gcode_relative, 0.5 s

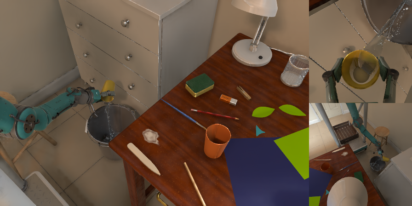R 879 225 451, 78 -5 -62, -47 60 -65, 71. Camera 352 -590 1534, 47 43 -77, 68 -74 0

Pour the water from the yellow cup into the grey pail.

G91 G1 X-10.5 Y-7.2 Z44.3 A14.8 B-18.3 C-10.1 S66.2
